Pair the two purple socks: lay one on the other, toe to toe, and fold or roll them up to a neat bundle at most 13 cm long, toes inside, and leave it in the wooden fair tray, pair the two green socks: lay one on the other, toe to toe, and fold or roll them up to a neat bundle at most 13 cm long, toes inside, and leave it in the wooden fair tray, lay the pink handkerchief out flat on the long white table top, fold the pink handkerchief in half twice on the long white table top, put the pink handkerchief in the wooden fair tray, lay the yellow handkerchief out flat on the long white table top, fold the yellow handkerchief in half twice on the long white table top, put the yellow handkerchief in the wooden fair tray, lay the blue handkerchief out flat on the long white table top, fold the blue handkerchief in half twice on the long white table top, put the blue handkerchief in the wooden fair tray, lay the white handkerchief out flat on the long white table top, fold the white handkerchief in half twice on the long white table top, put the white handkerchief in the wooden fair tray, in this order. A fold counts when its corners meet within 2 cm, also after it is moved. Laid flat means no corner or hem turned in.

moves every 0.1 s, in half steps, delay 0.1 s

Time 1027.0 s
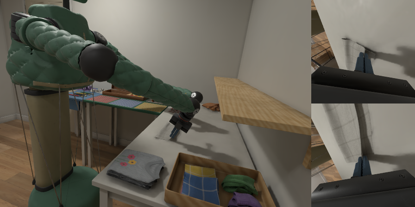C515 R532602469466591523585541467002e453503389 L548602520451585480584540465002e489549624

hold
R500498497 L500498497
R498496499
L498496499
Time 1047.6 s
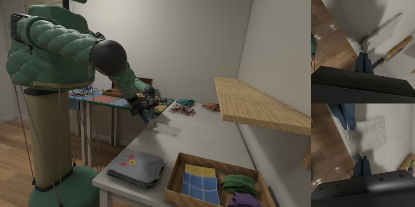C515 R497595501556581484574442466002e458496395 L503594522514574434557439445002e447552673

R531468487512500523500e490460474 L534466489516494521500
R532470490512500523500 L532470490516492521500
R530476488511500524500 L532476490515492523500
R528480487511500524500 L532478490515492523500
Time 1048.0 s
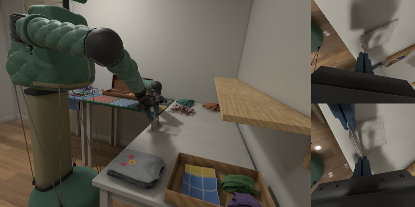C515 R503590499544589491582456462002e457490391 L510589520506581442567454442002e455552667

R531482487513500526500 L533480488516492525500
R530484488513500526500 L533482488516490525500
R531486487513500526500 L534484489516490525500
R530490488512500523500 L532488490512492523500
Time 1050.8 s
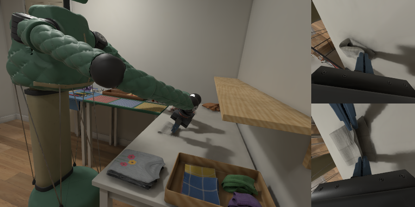C515 R535601488469591529583541462002e457509398 L543601509448578464585540465002e485557621

hold
R504498498500500500510 L504498498500500500510
R508496496500502500520 L510498498500500500520
R509496495 L512496494
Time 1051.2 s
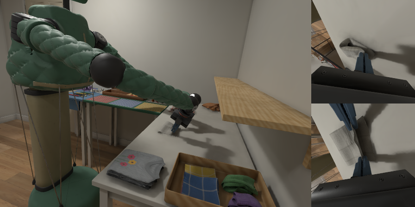C515 R536602488469591529583541462004e458509399 L544601509448578464585540465006e485557620

R509494495500500500510 L512496494500502500508
R512494494 L515496494
R516494493500500500503 L518494494
R516494493 L519490492
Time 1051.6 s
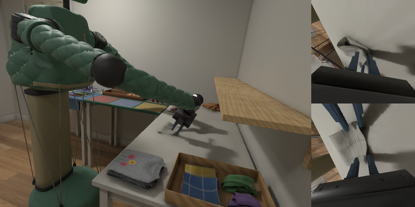C515 R539601487469590530583541462028e459509400 L548601508448577465584541464025e487555617

R515492494 L519488492500500500505
R512490494 L515486494
R508488496498498499508 L510486498
R503488497495492493500 L505486504501504493500
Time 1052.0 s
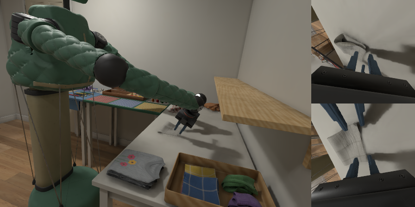C515 R543600486469590529583541462035e460508402 L552599507447577465584541464030e489554615

R498484496493484489505 L504482511498508486504
R495480496491480485500 L503478518498510483500
R494478498491478485505 L503476525498510483500
R493476499490478487500 L503472531497512485500
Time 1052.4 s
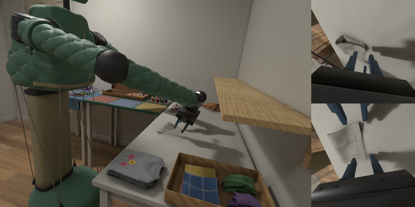C515 R543597486473594521590532470046e461503401 L553596509453582467585533459034e490551619

R490472500490478487505 L504468537497512485504
R485470503490478487500e509470508 L502466542498510483500
R483464502490478487505 L499464548498510483500
R478460505490478487500 L496460553498512483500
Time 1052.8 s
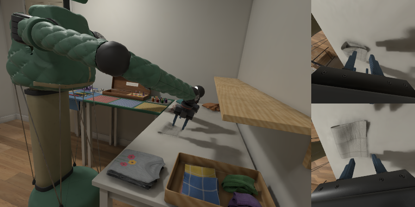C515 R541592486480597511596521483056e462495400 L554590518460586469585522452038e488547629

R478462505493480487500 L493462553498512486500
R485476503496488492500 L494474533499506492500
L497488513500502497503
hold
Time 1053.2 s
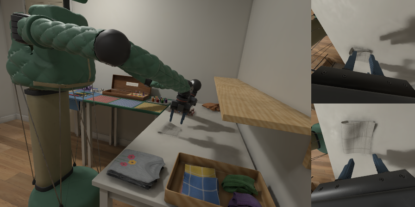C515 R538586487487599504599513494056e461490398 L553584527466589470583514446038e487544637

hold
hold
hold
hold
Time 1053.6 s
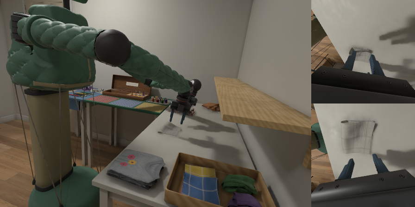C515 R538587487486599504599514494056e461490398 L554584527465589470583514446041e487544636

R496496499
hold
hold
hold
hold
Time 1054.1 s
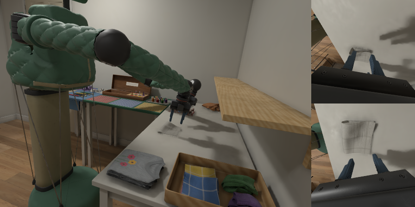C515 R538586487486599504599514493056e461490398 L554584527465589470583514446041e487544637

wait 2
R494496508500488497500 L495490516499502494500
R489496514500476497500 L495486532496504489500
R488496518498468496500 L495484545494504488500e482500532
R489496517499468494500 L492486542494504488500
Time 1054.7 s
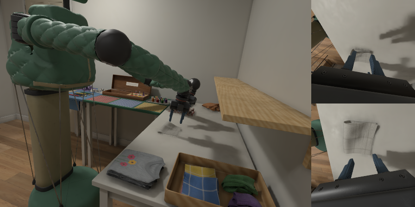C515 R537586489487599503599513505056e462489399 L553582531469590469583509445041e484543643

R489496517499470494500 L490486538496504486500
R487496516501470496500 L488486537496504486503
R487496516501468496500 L487488536496504489500
R489498514499470494500 L485490534496504489500
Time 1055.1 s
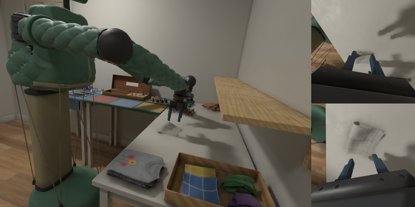C515 R535586493491600500596509527056e463489400 L552580540477591467582500442041e479541653

R489498517498470496500 L482492535494506488500
R487496516498470496500 L482492535494506488500
R489496514501470496500 L481492531494504488500
R488496511501470496500 L477494528494504488500
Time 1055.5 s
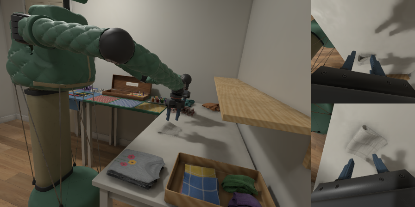C515 R533586496494600497588506547056e464488402 L549579547483592464579491439044e473538662

R488498511500470497500 L473496527494506488500
R487498516501472498500 L469498526493506489500
R486502517501474498500e507508516 L465500528492506488500
R487502516501474498500e507508516 L459502531492508488500
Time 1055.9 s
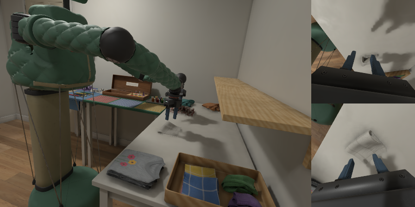C515 R531586499497600497576504565056e464488403 L543579553490591460575481437044e465535672

R487502516503472497500e509506518 L454502532492508488500
R486504517504472498500 L451502529490508490500
R486506514503472500500 L453502526490508490500
R486508514501472498500 L456502526492508488500
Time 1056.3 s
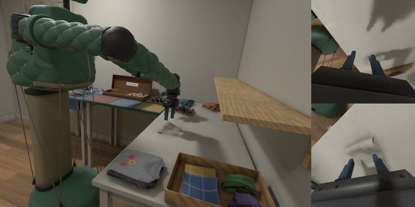C515 R529587502498600498564503577056e465487404 L535580559495589455570472435044e457530681

R488508511501472498500 L460504524492508488500
R488508511501472498500 L465502521492508488503
R491508508503472500500 L474500513490506490500
R492508504504474498500 L483498505492506491500
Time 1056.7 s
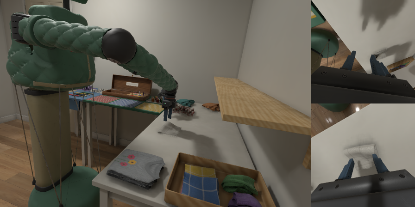C515 R526590505499600499546501589056e465488405 L527581564499587450564462433047e449523690

R493510499501484498500 L490498502495504493500
R493512499 L496496499
R493516502500498500500
R493518502
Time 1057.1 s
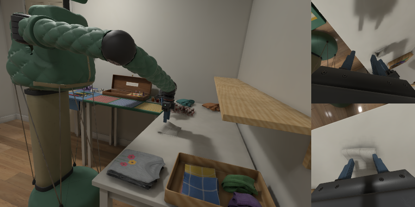C515 R525593506500600500535500594056e465491405 L525581565502585447560456433047e446520693

R493520502
R493522499
R494524498
R496524499500498500500
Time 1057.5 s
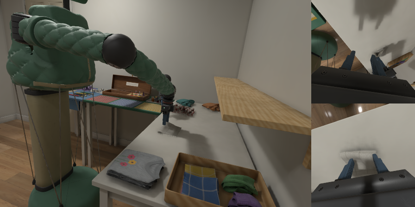C515 R524597507500600500534500594056e465493406 L525582565502585447560456433047e446520693

R497526500
R497526500
R496518499
hold
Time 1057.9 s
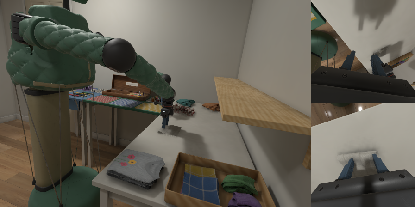C515 R524604507500600500534500594056e465497407 L525581565502585447560456433047e446520693

hold
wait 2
R498500499
R498502499
hold
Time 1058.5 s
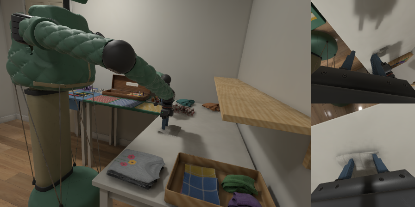C515 R524604507500600500534500594056e465497407 L525581565502585447560456433047e446520693

R497500500
R497502500
R498502499
R498502499
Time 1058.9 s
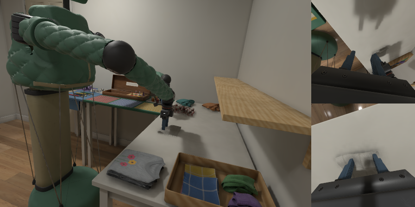C515 R524605507500600500534500594056e465498407 L525581565502585447560456433047e446520693

hold
hold
R497498497
hold
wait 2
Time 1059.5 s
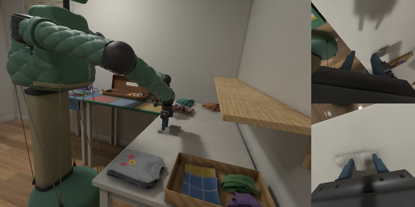C515 R524606507500600500534500594056e465498407 L525581565502585447560456433047e446520693

R498500499
hold
hold
R497502500
hold
hold
R498500499501500498500
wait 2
R497502500501506498500
R497502503501516498500
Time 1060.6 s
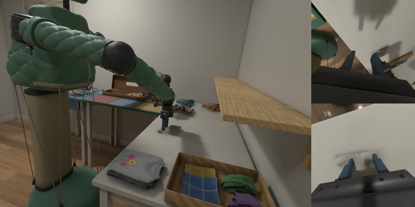C515 R524606507500600500535500594056e465498407 L525581565502585447560456433047e446520693

R499500504501524498500
R498502506500526500500
R498502506500526500500
R498500506501526498500
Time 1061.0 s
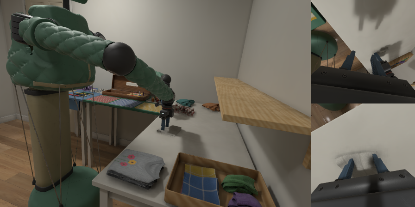C515 R524606508500600499551501586056e465499408 L525581565502585447560456433047e446520693

R498500506501526498500
R496502505501528498500
R496502505501528498500
R496502505501528498500
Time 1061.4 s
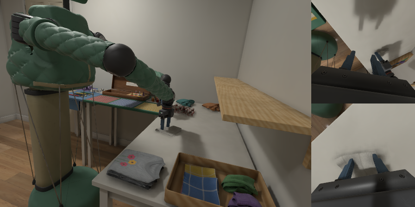C515 R525606508500600499565500576056e465500409 L525581565502585447560456433047e446520693

R496500505503528500500
R496500505503528500500
R496502505501528498500
R493502505501528498500
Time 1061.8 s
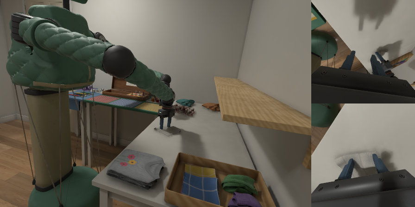C515 R525606509500600500578500562056e465502408 L525582565502585447560456433047e446520693

R493500505501528498500
R495500503501530498500
R493502502501530498500
R493502502500528500500
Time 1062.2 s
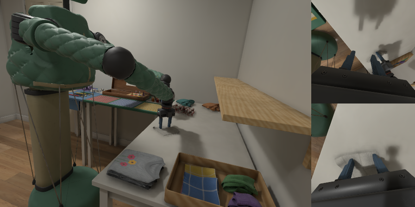C515 R524606510500600500590500543056e464503408 L525581565502585447560456433047e446520693

R493502502500528500500
R492502501501528498500
R490502500501528498500
R490502500501528498500
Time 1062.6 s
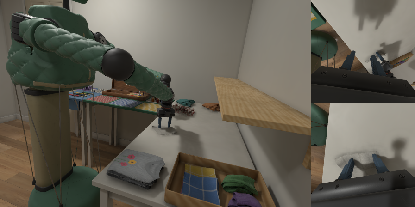C515 R523606510500600500597500524056e464505408 L525581565502585447560456433047e446520693

R490502500501528498500
R490502500500528500500
R490502500498528499500
R490500500500526497500
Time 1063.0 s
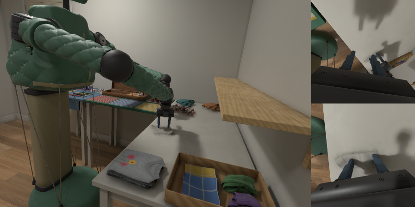C515 R522606510500600500600501507056e463506407 L525581565502585447560456433047e446520693

R488502498501524498500
R487502497501524498500
R486502499500524500500
R486502499500524500500
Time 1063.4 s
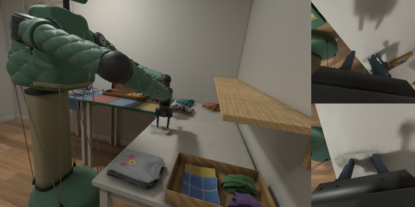C515 R520606510500600499599500488055e462507406 L525581565502585447560456433047e446520693

R484502497500524500500
R483502499501522498500
R482502501500520497500
R479502501498512499500
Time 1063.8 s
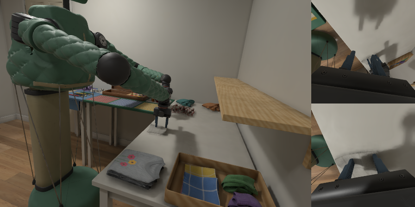C515 R518606510500600500597500474055e461508404 L525581565502585447560456433047e446520693

R478502502500506500500
R473502504500506500500
R471502505
R469502506498504499500
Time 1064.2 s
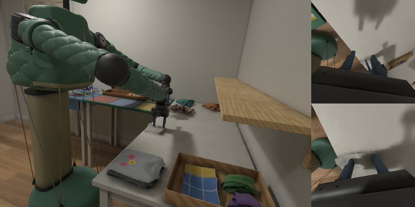C515 R513606511500600500595500468055e460509403 L525581565502585447560456433047e446520693

R476502504500504500500
R485502503
hold
hold
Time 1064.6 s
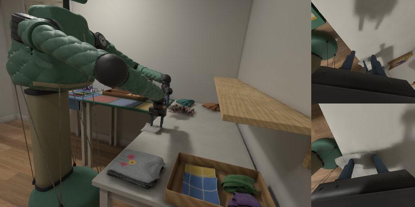C515 R510606511500600500594500467055e460510403 L525581565502585447560456433047e446520693

hold
R496502499
R493502499
R492502501
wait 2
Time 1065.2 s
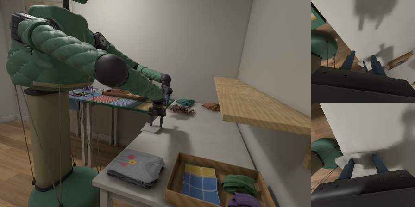C515 R509606512500600500594500467055e460510403 L525581565502585447560456433047e446520693

hold
R496488499
R496476499
R498470499
R497470497500500497500 L496496499498500499500
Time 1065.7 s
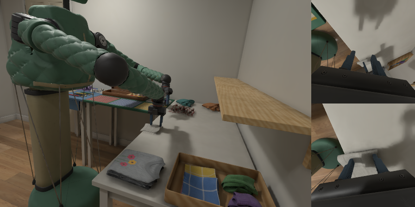C515 R509603512500600500594500467056e460509402 L525582565502585447560456433047e446520693

R493470497497502487500 L491498495495500496500
R485472493496502476496 L485500490492500491500
R472472490495502471500 L473504483490502490500
R462472487495502471500 L462506477489502491500
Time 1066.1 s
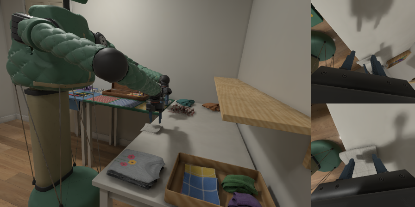C515 R506597510514599497593486466052e459504398 L523582563506582442557450435047e444519695

R451472484495502471500 L453512470489500491500
R447476483495502471496 L451512465488500490500
R451482481495502471500 L449512461488500490500
R455488482494502472500 L450514457489500491503
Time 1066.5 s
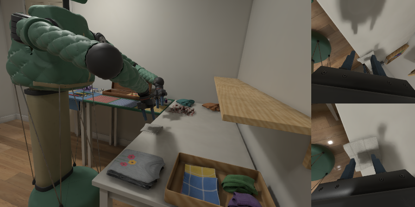C515 R497592507535594494587465465048e456502393 L513585556511576436553441439047e440520696

R458496482494500472500e493506492 L449516449491500492500
R461504481495498471500e492510491 L448514437492502491500
R464512478495496471500 L444516426492502491500
R465516480495496471496 L440518415491502492500
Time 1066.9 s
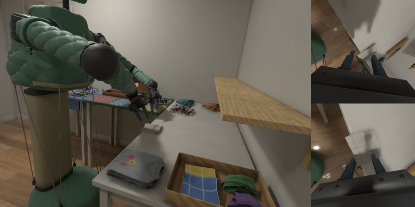C515 R490593504551585491579449467048e454503391 L504588546514571431549435443050e438526694

R471516485494496472500 L446520420492502494500
R478518490496496473500e506512515 L452520425492502494500
R485518496498496480500e531470535 L462520439494502495500
R491516498499498489500e551432551 L469522452
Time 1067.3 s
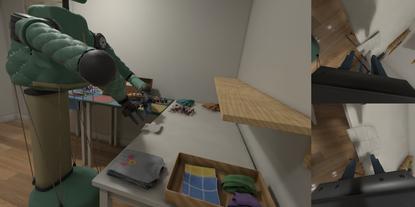C515 R484597501567573491569433471044e453508390 L494593530517566427546429446050e435544686

R496514499499498494500e557418564 L478524464498502499500
R497514497500500497500e549426563 L483522471500502497500
R498508496500500497500e532452544 L488514480
Re510484516
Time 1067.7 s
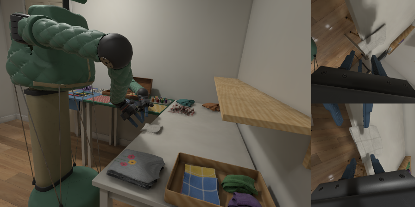C515 R484600501571570491566430472044e464491404 L489598522517565426544428446050e433555679

R495498496 L495498496500500500500
L497496497
hold
hold
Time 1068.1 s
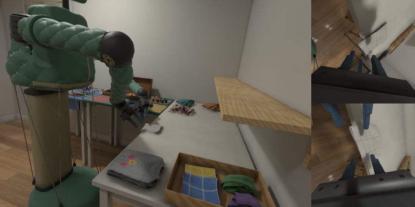C515 R484601500571570491566430472044e464491404 L489598522517565426544428446050e433556679

R499498502 L499498502
L499498502
hold
R498498499 L497496500
